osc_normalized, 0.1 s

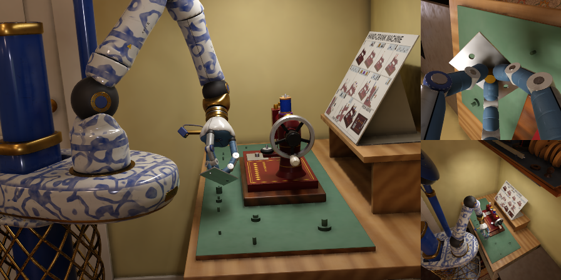R 322 140 119, 26 -66 -70, 14 75 -65, 8, tips 0 -12 146, 10 6 146, -11 7 146. Base. Camera 812 -955 482, -41 88 -23, 91 40 -7

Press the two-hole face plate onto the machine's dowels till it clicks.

[-0.025, -0.002, 0.007, 0.001, -0.007, 0.000, 1.00, 0.000, 0.000, 0.000, 0.000, 0.000, 0.000, 0.000, 0.000, 0.000, -0.030, 0.077, -0.001]
